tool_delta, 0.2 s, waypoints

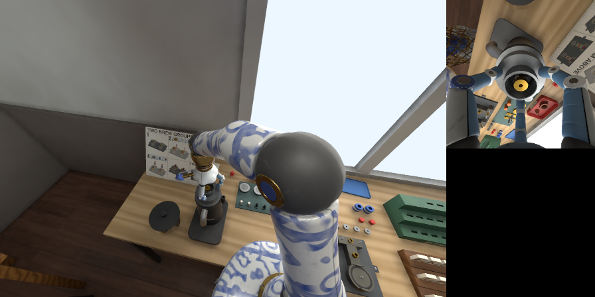R -63 587 350, 0 100 1, 24 -1 97, 69, tips 0 -43 146, 37 21 147, -37 21 146. Base. Camera 845, 0 71 70, 100 0 0

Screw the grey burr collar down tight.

R500500500500500442501t500500500i500500500m499500500
